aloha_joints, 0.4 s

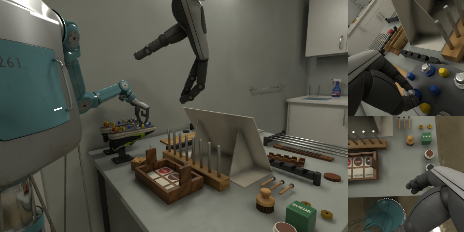R joints 84 18 -70 82 -84 95 -115, 412 -6 424, -72 23 -65, 69 19 -69, 96, tips 15 -12 123, 21 106 124, 4 106 125. L joints -19 29 73 84 56 -78 -48, 154 684 184, -1 0 -100, -95 -30 1, 3, tips 16 -33 125, 16 -58 125, 6 -44 63. Torso joints 478. Base. Camera 482 -394 416, -13 97 -18, 99 13 -4
[-0.336, 0.499, 1.266, 1.461, 0.977, -1.358, -0.831, 0.03, 0.016, -0.033, 0.125, 0.016, -0.058, 0.125, 0.006, -0.044, 0.063, 1.458, 0.308, -1.215, 1.425, -1.471, 1.659, -2.013, 1.00, 0.015, -0.012, 0.123, 0.021, 0.106, 0.124, 0.004, 0.106, 0.125, 0.478, 0.000, 0.000, 0.000]

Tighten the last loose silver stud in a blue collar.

[-0.360, 0.703, 1.199, 1.148, 1.241, -1.511, -1.345, 0.00, 0.015, -0.033, 0.125, 0.016, -0.059, 0.125, 0.006, -0.043, 0.063, 1.458, 0.309, -1.214, 1.426, -1.471, 1.659, -2.013, 1.00, 0.015, -0.012, 0.123, 0.021, 0.106, 0.124, 0.004, 0.106, 0.125, 0.478, 0.000, 0.000, 0.000]
